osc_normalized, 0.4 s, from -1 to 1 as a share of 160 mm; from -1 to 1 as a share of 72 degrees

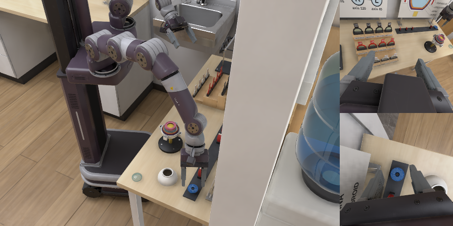R 458 -602 70, 2 -37 -93, -100 -7 1, 58. L 383 52 243, 53 -65 -54, -73 -68 11, 94. Base. Camera 455 -1317 1062, -8 73 -68, 99 10 -1

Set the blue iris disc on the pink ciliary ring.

[0.006, 0.000, -0.058, 0.003, -0.002, 0.003, -0.24, 0.000, 0.000, 0.000, 0.000, 0.000, 0.000, -1.00, 0.000, 0.000, 0.000]
